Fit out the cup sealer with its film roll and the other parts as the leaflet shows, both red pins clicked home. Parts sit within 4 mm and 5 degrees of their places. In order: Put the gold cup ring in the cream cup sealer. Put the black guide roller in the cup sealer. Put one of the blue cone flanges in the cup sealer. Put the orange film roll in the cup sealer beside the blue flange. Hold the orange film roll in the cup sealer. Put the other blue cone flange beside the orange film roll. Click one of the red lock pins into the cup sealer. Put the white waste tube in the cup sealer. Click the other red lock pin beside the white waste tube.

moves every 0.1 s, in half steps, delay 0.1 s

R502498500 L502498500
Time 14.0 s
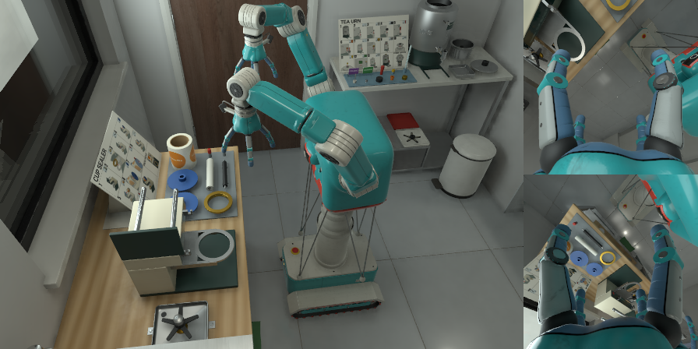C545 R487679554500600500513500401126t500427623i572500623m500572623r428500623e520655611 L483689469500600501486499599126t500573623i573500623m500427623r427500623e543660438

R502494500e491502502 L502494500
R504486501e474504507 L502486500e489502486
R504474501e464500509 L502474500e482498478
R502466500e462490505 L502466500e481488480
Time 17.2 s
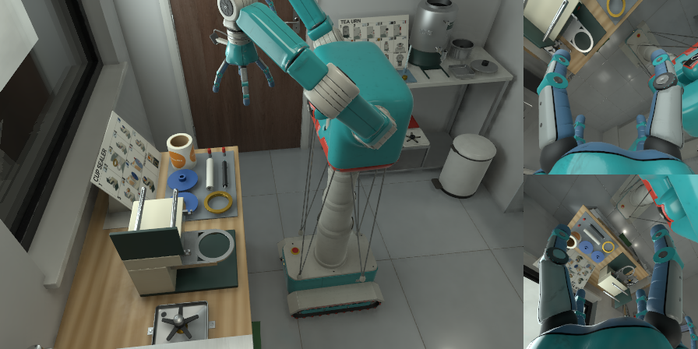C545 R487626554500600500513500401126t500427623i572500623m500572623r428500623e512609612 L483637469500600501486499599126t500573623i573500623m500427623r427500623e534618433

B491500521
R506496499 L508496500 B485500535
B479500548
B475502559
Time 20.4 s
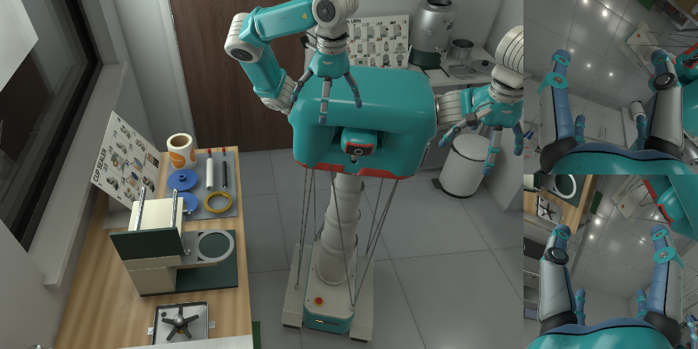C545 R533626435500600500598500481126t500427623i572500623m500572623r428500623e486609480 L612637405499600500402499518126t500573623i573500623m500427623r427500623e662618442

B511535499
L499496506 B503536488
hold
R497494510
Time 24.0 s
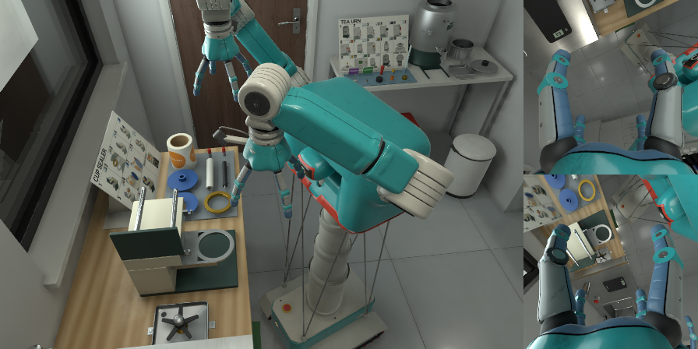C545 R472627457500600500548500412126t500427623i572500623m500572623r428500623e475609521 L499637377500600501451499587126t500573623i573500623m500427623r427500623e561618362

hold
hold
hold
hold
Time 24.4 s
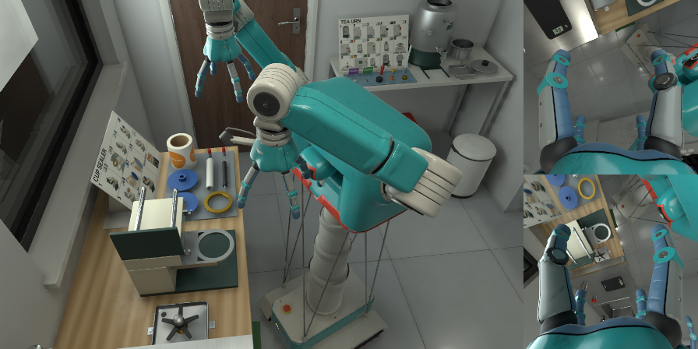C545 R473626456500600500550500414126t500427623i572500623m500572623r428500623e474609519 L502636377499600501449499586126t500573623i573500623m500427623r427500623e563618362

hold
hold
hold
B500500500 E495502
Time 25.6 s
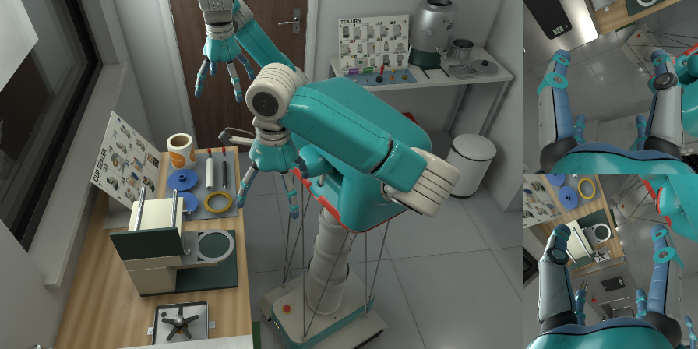C545 R473626456500600500550500414126t500427623i572500623m500572623r428500623e474609519 L502637376499600501449499586126t500573623i573500623m500427623r427500623e563618362

hold
R504496501 L506496503
hold
hold
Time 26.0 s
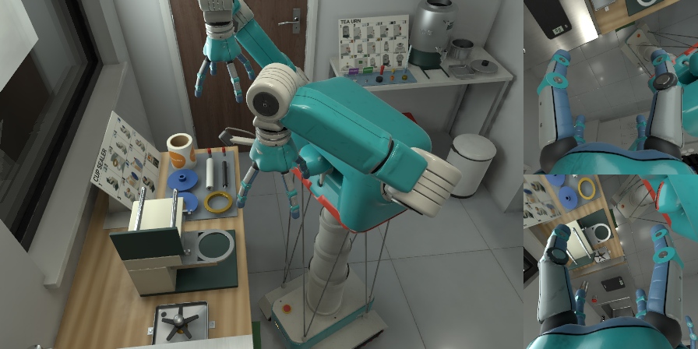C545 R473626456500600500550500413126t500427623i572500623m500572623r428500623e474609519 L502637377499600500449499586126t500573623i573500623m500427623r427500623e563618362

hold
hold
R490530524500498500500
R473564545500494500500
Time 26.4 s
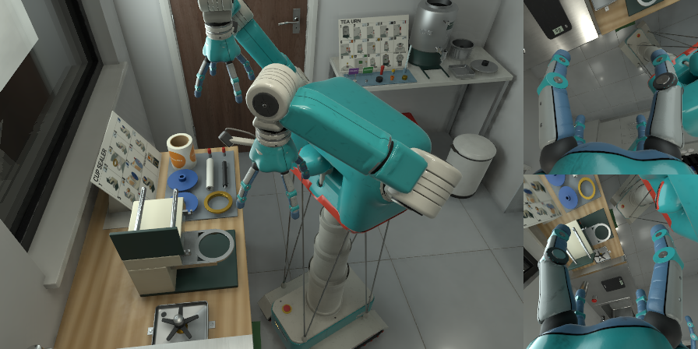C545 R473627456500600500550500414126t500427623i572500623m500572623r428500623e474609519 L502637376499600501449499586126t500573623i573500623m500427623r427500623e563618362

R459584561500492500500e451532583
R456590566500492500500e455538586
R460594565500492500500e459544584
R460594563500492500500e465548581
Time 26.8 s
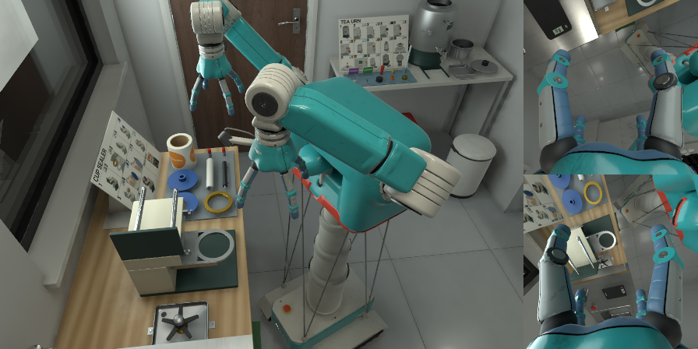C545 R464646469500600500555500416126t500427623i572500623m500572623r428500623e464615535 L502637377499600501449499586126t500573623i573500623m500427623r427500623e563618362

R458594566500492500500e472550578
R456594568500492500500e478552575
R458596566500494500500e483552572
R463594561500494500500e490550564
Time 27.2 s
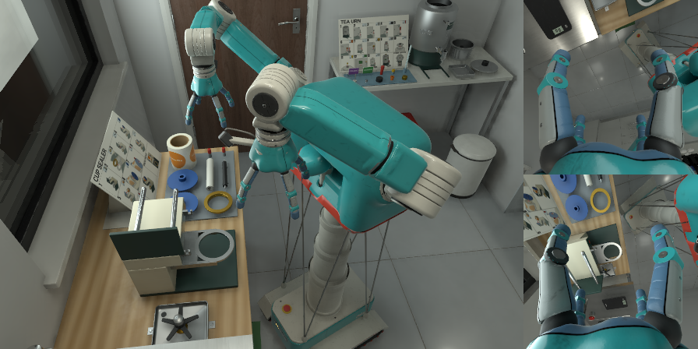C545 R455667483500600500560500420126t500427623i572500623m500572623r428500623e458626553 L502637376499600501449499586126t500573623i573500623m500427623r427500623e563618362

R465596558500492500500e494552560
R466596554500492500500e497550553
R470598550500492500500e500544547
R475598547502492500500e502538540
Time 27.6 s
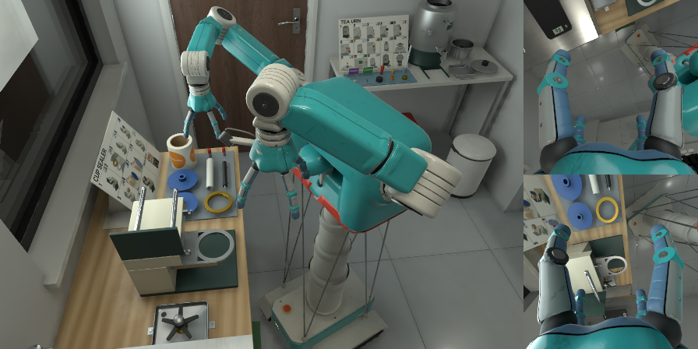C545 R447689496500600500564500423126t500427623i572500623m500572623r428500623e457637566 L502637376499600501449499586126t500573623i573500623m500427623r427500623e563618362

R478598542500492500500
R482598537500494500500
R487600533500494500500
R490600526500494500500
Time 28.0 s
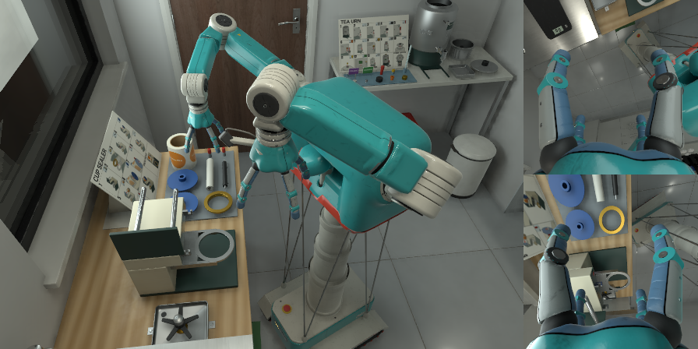C545 R443711504500600500568500427126t500427623i572500623m500572623r428500623e458646574 L502637376499600501449499586126t500573623i573500623m500427623r427500623e563618362

R495600521500494502500
R499598516500494502500
R502596512500494500500e482524487
R506596509500494500500
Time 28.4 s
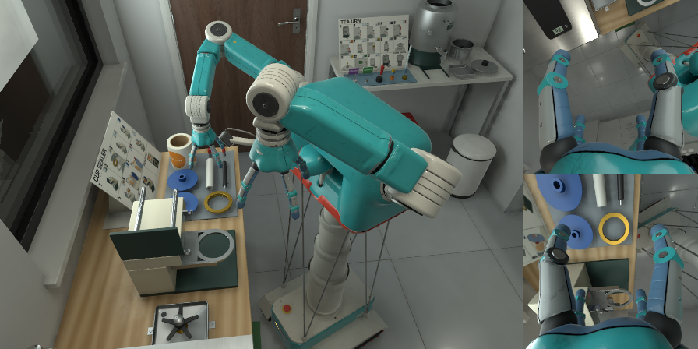C545 R441733508500600500572500430126t500427623i572500623m500572623r428500623e455653575 L502637376499600501449499586126t500573623i573500623m500427623r427500623e563618362

R509594505498494500500
R511594502498496500500
R511594502500496500500
R511594502500494502500
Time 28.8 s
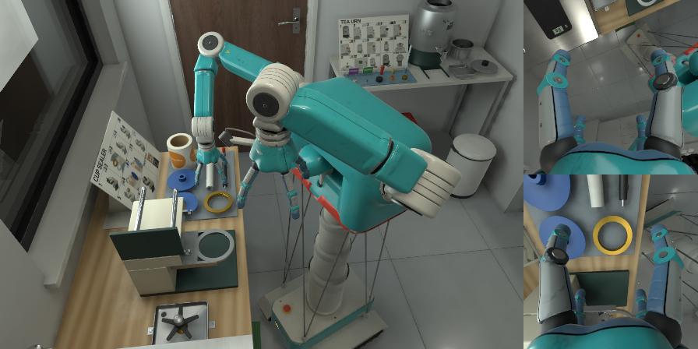C545 R443755509500600500574500433126t500427623i572500623m500572623r428500623e450660570 L502637376499600501449499586126t500573623i573500623m500427623r427500623e563619362

R510592500500494502500
R511586502500496500500e478550467
R509570503500496500500e483538472
R506550501
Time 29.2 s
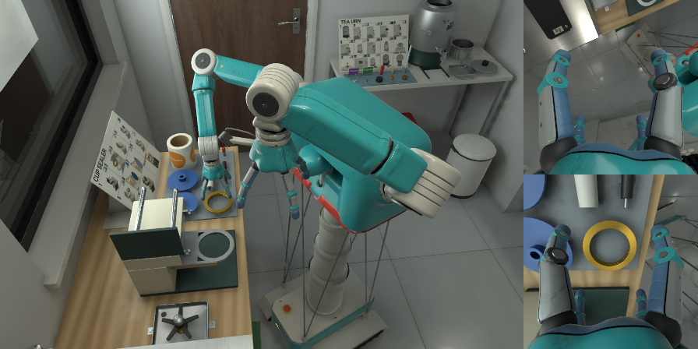C545 R445775509500600501577500436126t500427623i572500623m500572623r428500623e444671564 L502637376499600501449499586126t500573623i573500623m500427623r427500623e563618362

R504526501
hold
hold
hold
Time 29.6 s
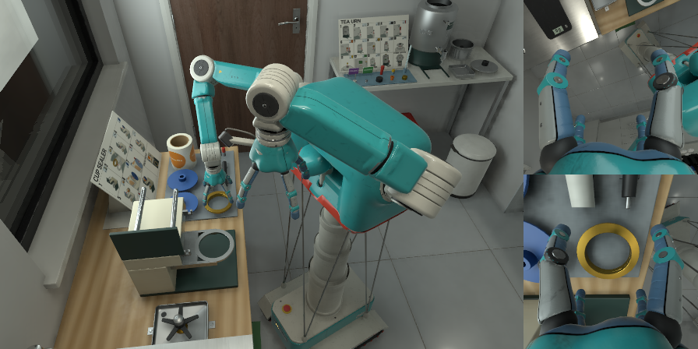C545 R445780509500600501577500437126t500427623i572500623m500572623r428500623e443676561 L502637376499600501449499586126t500573623i573500623m500427623r427500623e563618362

hold
hold
hold
R500496500
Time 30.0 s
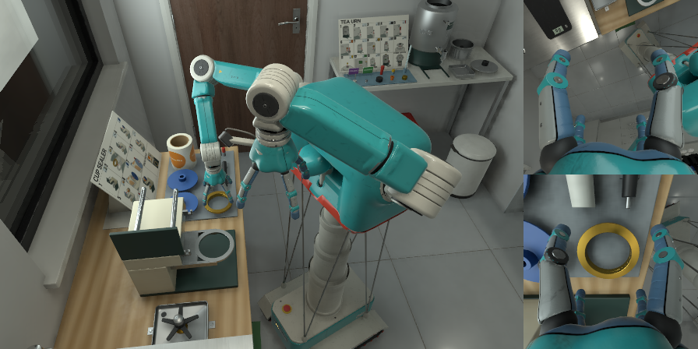C545 R445780509500600501577500437126t500427623i572500623m500572623r428500623e443676561 L502637376499600501449499586126t500573623i573500623m500427623r427500623e563618362

R500494500
hold
hold
hold
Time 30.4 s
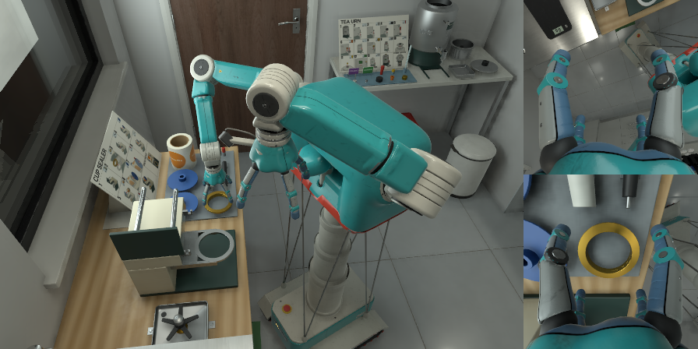C545 R445780509500600501577500437126t500427623i572500623m500572623r428500623e443676561 L502637376499600501449499586126t500573623i573500623m500427623r427500623e563618362

R500516498498498502500
R497534494
R497538496
R498534498
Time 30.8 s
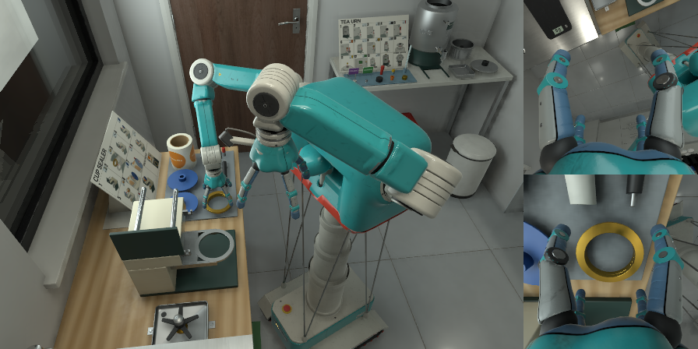C545 R444785508499600500578501437126t500427623i572500623m500572623r428500623e442678560 L502637376499600501449499586126t500573623i573500623m500427623r427500623e563618362

R500532500
R500526500
R502514500
hold
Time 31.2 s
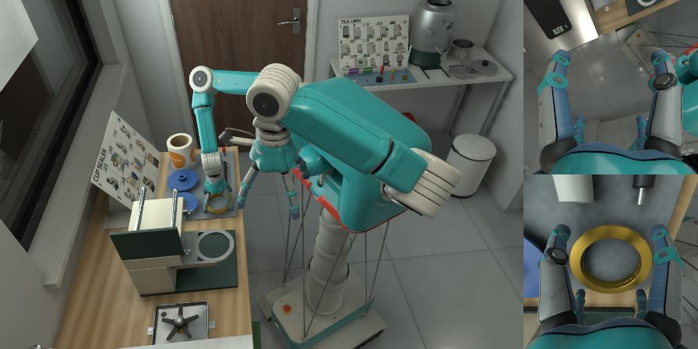C545 R444791508499600500578501437126t500427623i572500623m500572623r428500623e441684557 L502637376499600501449499586126t500573623i573500623m500427623r427500623e563618362

R502498502
R502498502
hold
hold
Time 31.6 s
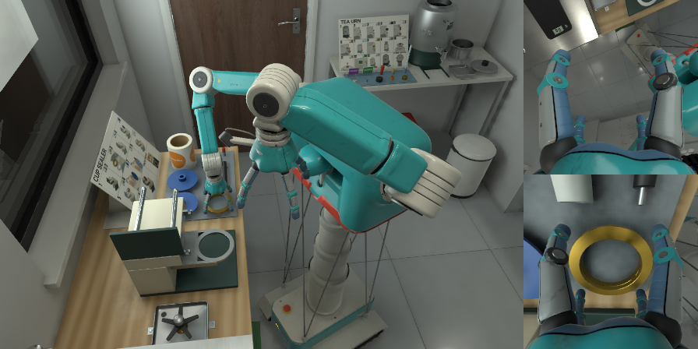C545 R444792508499600500578501437126t500427623i572500623m500572623r428500623e441684557 L502637376499600501449499586126t500573623i573500623m500427623r427500623e563618362

Rt500505500i495500500m500495500r505500500
hold
hold
Rt500503500i496500500m500496500r504500500
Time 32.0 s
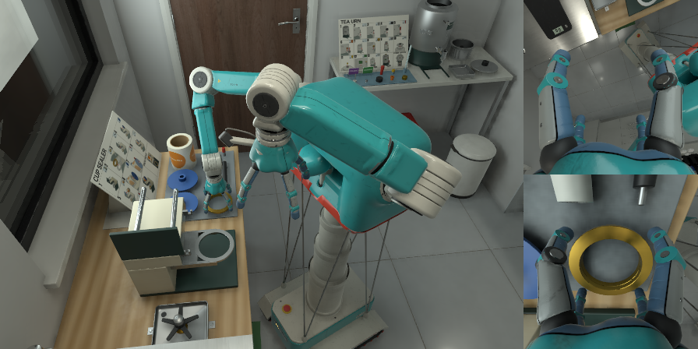C545 R444792508499600500578501437123t500432623i568500624m500568624r432500624e441684557 L502637376499600501449499586126t500573623i573500623m500427623r427500623e563618362

Rt500503500i496500500m500496500r504500500
Rt500503500i496500500m500496500r504500500
Rt500503500i496500500m500496500r504500500
Rt500503500i501500500m500496500r504500500
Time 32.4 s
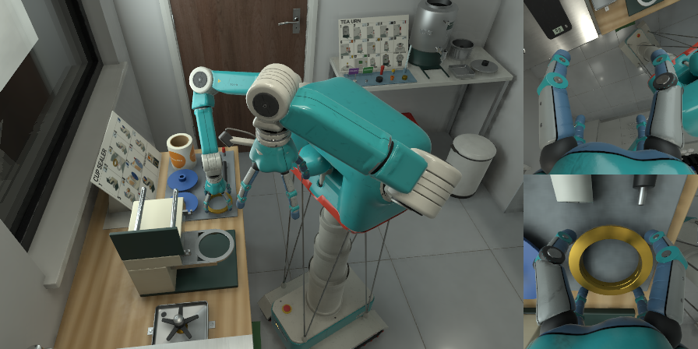C545 R444792508499600500578501437115t500435623i564500623m500564623r436500623e441684557 L502637376499600501449499586126t500573623i573500623m500427623r427500623e563618362

Rt500501500i499500500m500501500r500500499
Rt500510502i482500502m500483502r517500502
Rt500522502i464500500m500465500r535500500
Rt500532500i452500495m500452494r548500495
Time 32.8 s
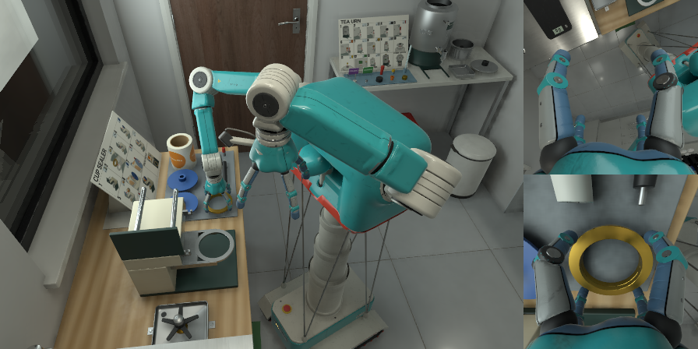C545 R444792508499600500578501437112t500437624i563500623m500562624r438500623e441684557 L502637376499600501449499586126t500573623i573500623m500427623r427500623e563618362

R500476500m500453494
R502436498
R504404487
R510388472
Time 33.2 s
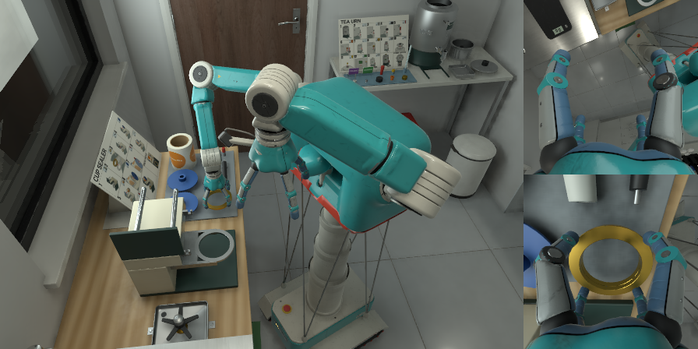C545 R444783508499600500578501437109t500438624i562500624m500561624r439500623e442680559 L502637376499600501449499586126t500573623i573500623m500427623r427500623e563618362

R516394449e498440486
R522414422
R529440402
R533460389
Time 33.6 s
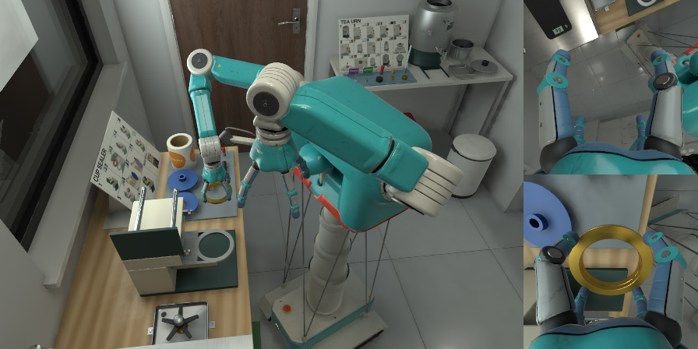C545 R448763494499600500578501437109t500438624i562500624m500561624r439500624e441668556 L502637377499600500449499586126t500573623i573500623m500427623r427500623e563618362

R532474383e482504391
R527482380e491506382
R519486377e500510385
R510492377e507518392
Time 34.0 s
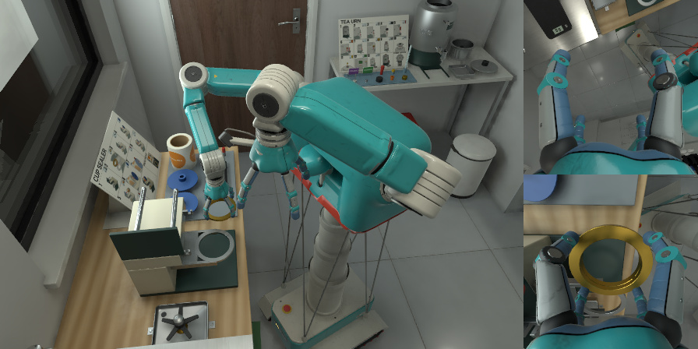C545 R453758469499600500578501437109t500438624i562500624m500561624r439500624e437669533 L502637376499600501449499586126t500573623i573500623m500427623r427500623e563619362

R503498384498500498500e514518400
R499500395
R493502418
R486506441
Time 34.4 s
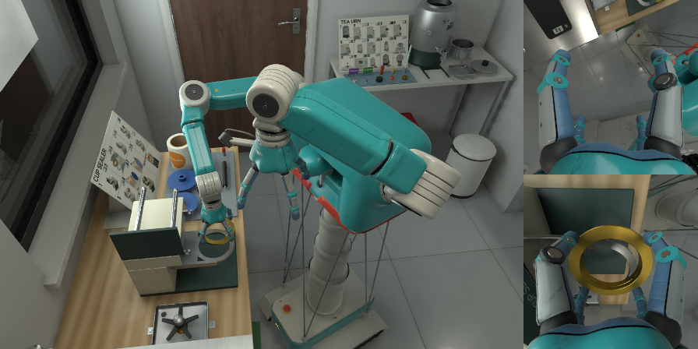C545 R453758444500600500578500437109t500438624i562500624m500561624r439500623e439673511 L502637376499600501449499586126t500573623i573500623m500427623r427500623e563619362

R487508468
R492502487
hold
hold
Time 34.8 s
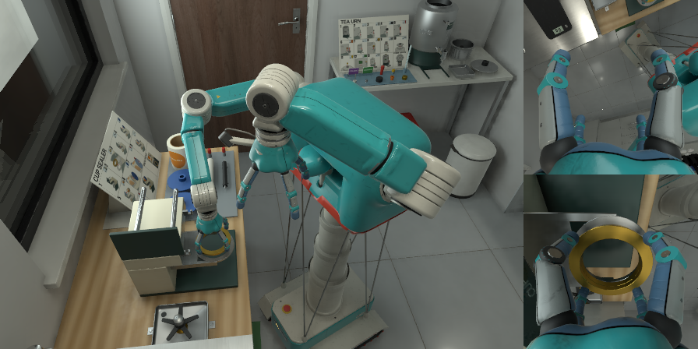C545 R450760438500600500578500437109t500438624i562500624m500561624r439500623e441676504 L502637376499600501449499586126t500573623i573500623m500427623r427500623e563619362

hold
hold
hold
hold
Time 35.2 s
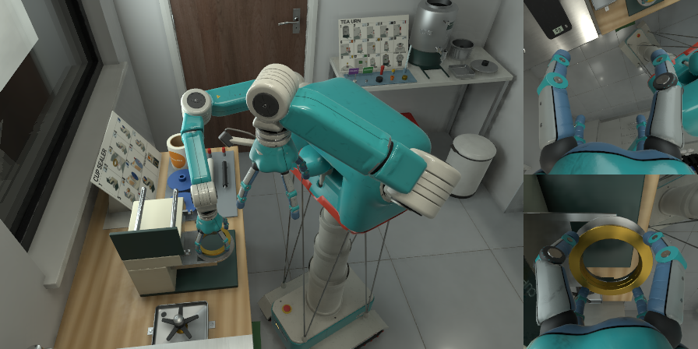C545 R450760438500600499578500437109t500438624i562500624m500561624r439500623e441676504 L502637376499600501449499586126t500573623i573500623m500427623r427500623e563619362

R502504502501502504500
R504512501501504506500
R504514499
R502510500
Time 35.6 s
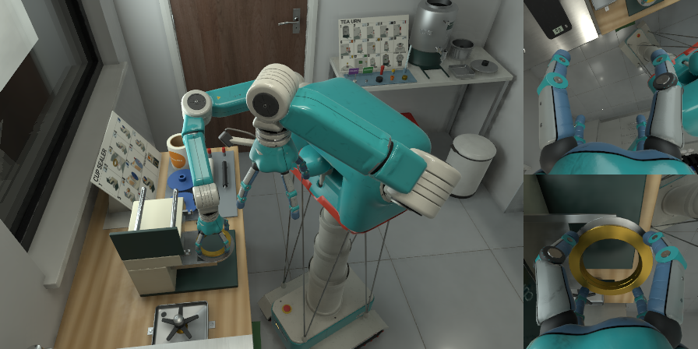C545 R451762438497600500577502436109t500438624i562500624m500561624r439500623e442677503 L502637376499600501449499586126t500573623i573500623m500427623r427500623e563619362

R500510502
R502508502m499454494
R502504502m499454494
Rm499454494
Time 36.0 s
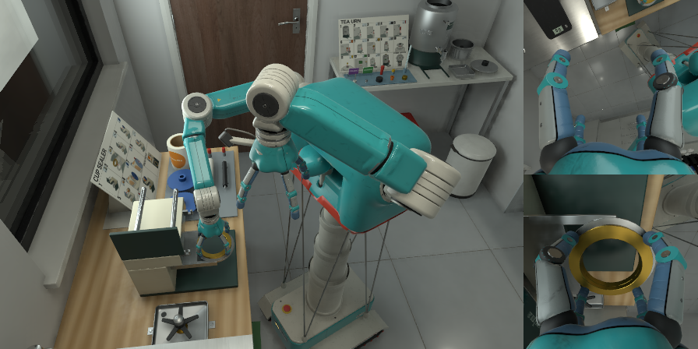C545 R451765438497600500577502436109t500438624i562500624m500561624r439500623e442679502 L502637376499600501449499586126t500573623i573500623m500427623r427500623e563619362

Rm499454494
Rm499454494
Rm498454494
Rm498454494
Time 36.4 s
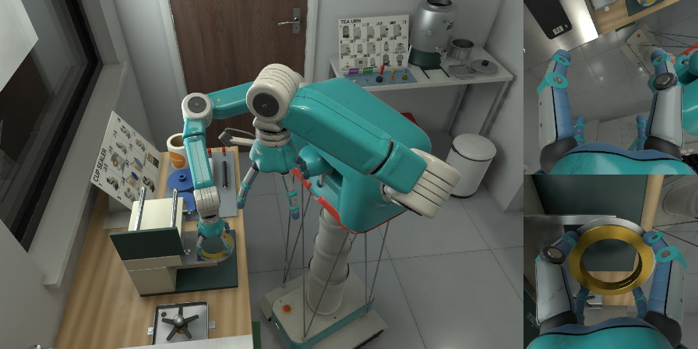C545 R451765438498600500577502436109t500438624i562500624m500561624r439500623e442679503 L502637376499600501449499586126t500573623i573500623m500427623r427500623e563619362

Rm498454494
Rm498454494
Rt500530499m498453494
Rm498453494
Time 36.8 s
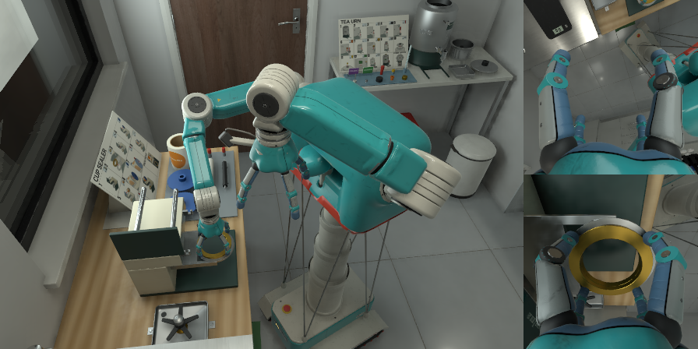C545 R451765438498600500577502436109t500438624i562500624m500561624r439500623e442679503 L502637376499600501449499586126t500573623i573500623m500427623r427500623e563619362

Rm498453494
R502498502m498453494
Rm498453494r547500494
Rm498453494
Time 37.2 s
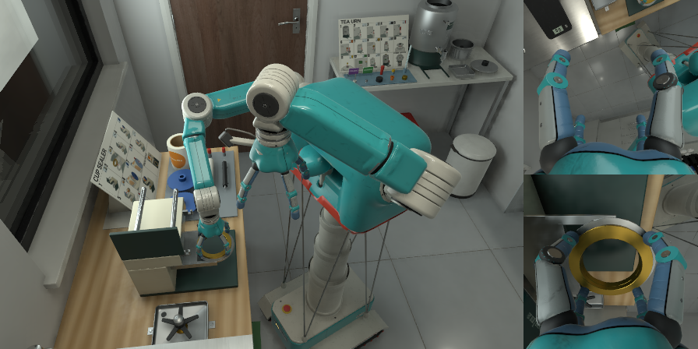C545 R451765438498600500577502436109t500438624i562500624m500561624r439500623e442679503 L502637376499600501449499586126t500573623i573500623m500427623r427500623e563619362

Rm498453494
Rm498453494
R502498502502500502500t500515501i476500501m499476501r524500501
Rt500501500i500500501m500500501r500500501
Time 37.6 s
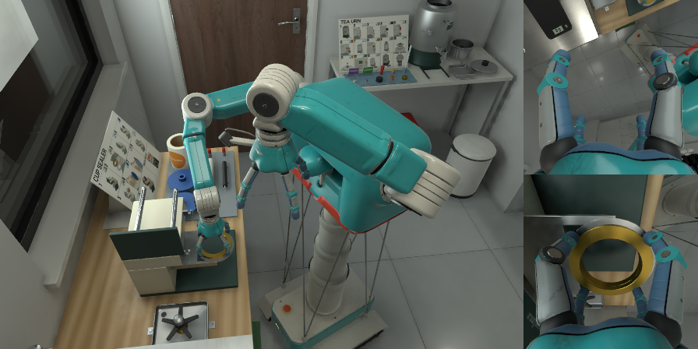C545 R451765438498600500577502436109t500438624i562500624m500561624r439500623e442679503 L502637376499600501449499586126t500573623i573500623m500427623r427500623e563619362

Rt500499500i501500500m500501500r499500500
Rt500497500i503500500m500502500r498500500
Rt500497500i503500500m500503500r497500500
Rt500493500i507500500m500507500r494500500
Ri505500500m500508500r494500500
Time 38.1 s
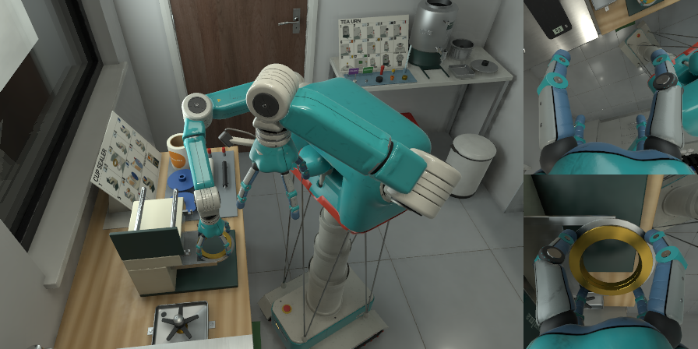C545 R451765438497600501577502436116t500435624i565500624m500564624r435500623e442679502 L502637376499600501449499586126t500573623i573500623m500427623r427500623e563619362

Rt500497500m500507499
Rm500501500r499500500
Rm500498500
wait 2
R512472510t500508500i492500500m500493500r508500500
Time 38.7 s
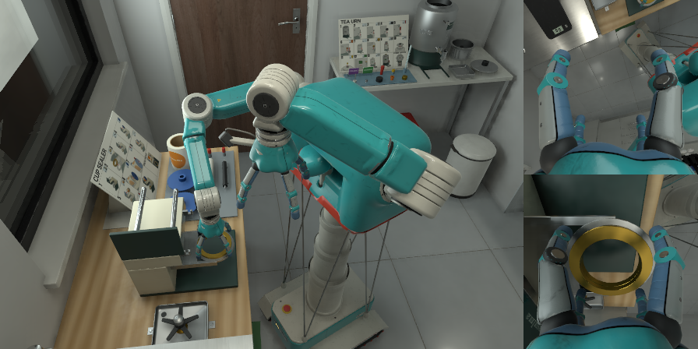C545 R451765438497600501577503436126t500430624i570500624m500570623r430500623e442679502 L502637376499600501449499586126t500573623i573500623m500427623r427500623e563619362

R520452525498502500500t500511500i489500500m500489500r511500500
R521456557498506500500t500510499i490500499m500489499r511500499
R519474590500510500500t500507499i490500499m500490499r510500499e481466568
R508488612500516500500t500505500i490500500m500489500r511500500e480472590
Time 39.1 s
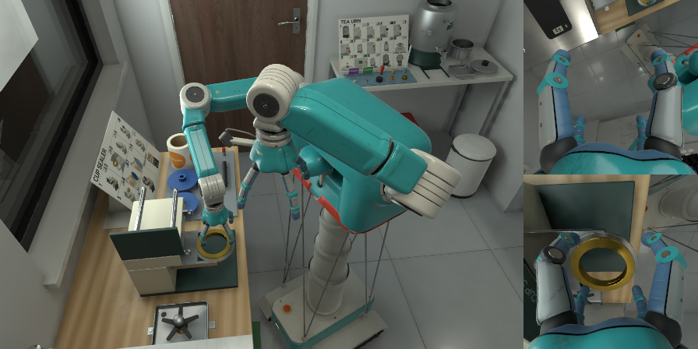C545 R455758447497600500575502434105t500441623i559500623m500559623r441500623e440673508 L502637376499600501449499586126t500573623i573500623m500427623r427500623e563619362

R499496620500522498500t500505500i488500500m500488500r512500500e484478602
R494504627500532498500t500506500i488500500m500487500r513500500e490484613
R490506625500540500500t500507500i489500500m500488500r512500500
R490512623502548500500t500508500i488500500m500488500r512500500
